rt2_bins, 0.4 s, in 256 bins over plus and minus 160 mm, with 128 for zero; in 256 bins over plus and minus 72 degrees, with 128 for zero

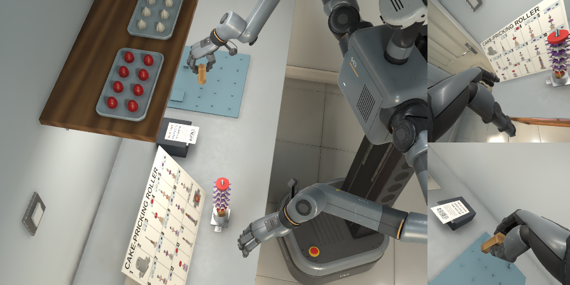R 517 -394 1022, 0 0 -100, 98 -19 0, 21, tips 17 28 123, 25 67 124, 6 64 124, -13 42 57. L 530 300 1049, 1 0 -100, -100 0 -1, 96, tips 17 13 122, 29 -106 123, 6 -107 125, -18 -107 121. Base. Camera 841 835 2437, -16 -53 -83, -96 28 1

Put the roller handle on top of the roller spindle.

0 143 200 152 127 128 149 238 128 128 128 128 128 128 128 128 128 128 128 128 128 128 128 128 128 128 0 128 128 128 128 128 128 128 128 128 128 128 128 128 128 128
